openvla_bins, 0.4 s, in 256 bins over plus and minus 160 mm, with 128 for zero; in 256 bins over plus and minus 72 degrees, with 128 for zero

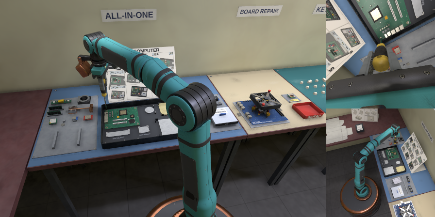R -299 -116 1045, -3 76 65, -8 65 -76, 31. Camera 786, 3 -76 -65

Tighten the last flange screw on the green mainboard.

124 124 133 131 64 73 50
